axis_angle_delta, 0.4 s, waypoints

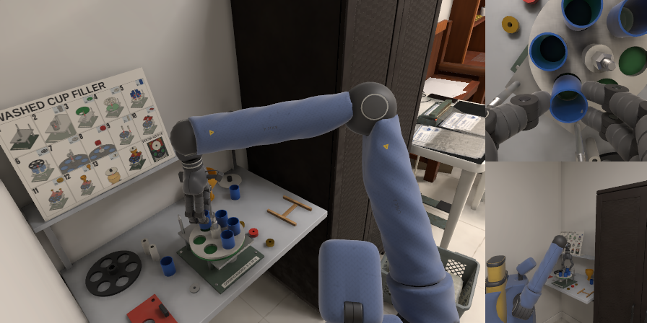R 561 216 159, 0 0 -100, -90 43 0, 30, tips 0 -27 176, 15 25 177, -15 27 178. Base. Camera -241 216 838, 83 -15 -54, -24 -97 -10

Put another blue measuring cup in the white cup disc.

position: 0.0 -0.1 -1.0; rotation: 0.99 -0.10 -0.02 1.5; gripper: 1.5; thumb: 0.0 1.3 -0.4; index: 0.0 -0.9 -0.3; middle: 0.0 -1.1 -0.3
base: 0.0 0.0 0.0
